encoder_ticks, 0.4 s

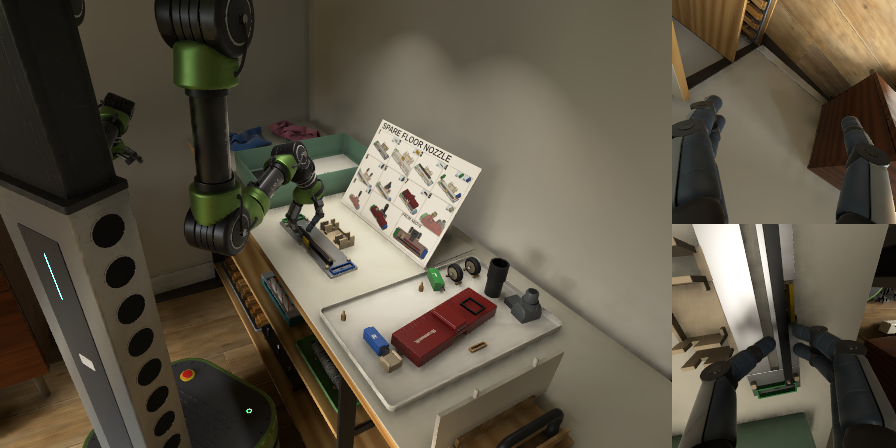R joints -11 -13 110 -20 -73 -138, 411 -180 821, -12 8 -99, -86 48 14, 18, tips 0 -18 145, 12 17 147, -12 17 147. L joints 34 -23 128 -28 -110 -35, 282 427 893, 33 35 -88, -94 6 -33, 126, tips 0 75 145, 12 -74 147, -12 -74 147. Torso joints 678. Base. Camera -496 -797 1529, 74 41 -53, 50 -86 2
1921,1904,3302,1816,1218,483,18,0,-18,145,12,17,147,-12,17,147,2429,1787,3505,1726,791,1648,126,0,75,145,12,-74,147,-12,-74,147,678,0,0,2048

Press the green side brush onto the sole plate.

2019,1909,3372,1774,1122,544,20,0,-20,145,12,19,147,-12,18,147,2429,1787,3504,1726,792,1649,126,0,75,145,12,-74,147,-12,-74,147,678,0,0,2048
